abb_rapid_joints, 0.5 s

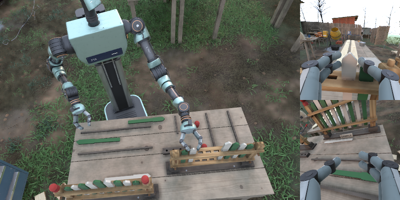R joints -40 23 137 0 -35 127, 413 -262 197, 87 8 -48, -5 -97 -25, 38, tips 0 -28 145, 12 27 146, -12 26 146. L joints 35 11 56 95 -19 5, 821 286 300, 97 -22 0, -22 -97 0, 35, tips 0 26 145, 12 -26 147, -12 -26 146. Torso joints 752. Base. Camera 1135 22 1323, -55 13 -82, 33 94 -8
T_ROB_R: MoveAbsJ [-40.5,23.1,137.1,-0.3,-34.6,126.8], vmax, fine, tool0;
T_ROB_R: g_MoveTo 37.7;
T_ROB_R: Set_thumb [0.0,-28.4,145.1];
T_ROB_R: Set_index [11.5,26.5,146.3];
T_ROB_R: Set_middle [-11.5,26.4,146.2];
T_ROB_L: MoveAbsJ [35.4,11.2,55.7,95.0,-19.3,4.7], vmax, fine, tool0;
T_ROB_L: g_MoveTo 35.0;
T_ROB_L: Set_thumb [0.0,25.8,145.0];
T_ROB_L: Set_index [11.5,-26.2,146.5];
T_ROB_L: Set_middle [-11.5,-26.4,146.4];
Set_torso [751.8];
Set_base [0.0,0.0,0.0];

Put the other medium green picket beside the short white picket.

T_ROB_R: Set_thumb [0.0,-27.8,145.1];
T_ROB_R: Set_index [11.5,26.3,146.2];
T_ROB_R: Set_middle [-11.5,26.0,146.2];
T_ROB_L: MoveAbsJ [26.3,14.1,70.3,79.7,-19.8,24.8], vmax, fine, tool0;
T_ROB_L: g_MoveTo 37.3;
T_ROB_L: Set_thumb [0.0,27.6,145.0];
T_ROB_L: Set_index [11.5,-26.6,146.5];
T_ROB_L: Set_middle [-11.5,-26.8,146.4];
Set_base [0.0,-0.1,0.0];
